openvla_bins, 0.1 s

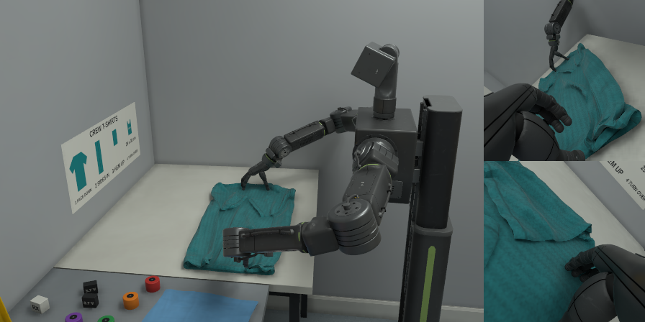R 57 111 1926, 0 94 34, -100 -2 7, 81, tips 13 -11 103, 17 89 104, 3 90 105, -11 90 102, -23 88 86. L 12 272 1317, 4 77 63, -5 63 -77, 30, tips 13 -18 105, 18 -61 105, 4 -61 105, -10 -61 103, -23 -63 92. Base. Camera 775, -3 -94 -34

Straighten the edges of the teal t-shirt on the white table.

128 128 128 128 128 128 255 128 128 128 128 128 128 128 128 128 128 128 128 128 128 128 127 128 128 128 128 128 97 128 128 128 128 128 128 128 128 128 128 128 128 128 128 128 128 128 128
